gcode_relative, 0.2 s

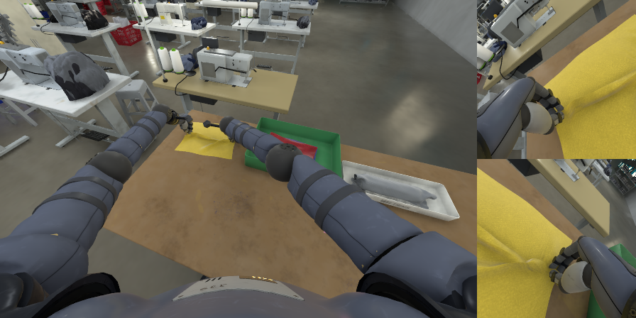R 722 30 15, 2 0 -100, 98 -21 2, 0, tips 16 45 122, 21 58 126, 4 57 125, -13 52 122, -28 54 109. L 763 262 41, 3 -1 -100, -97 23 -3, 0, tips 16 -44 122, 20 -56 125, 4 -53 124, -13 -51 122, -27 -52 109. Base. Head 0 52. Camera 125 0 621, 61 0 -79, 0 -100 0

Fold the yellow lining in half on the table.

T1 G91 G1 X0.4 Y-0.6 Z1.2
T1 M100 (index) -0.5 -1.4 -0.5
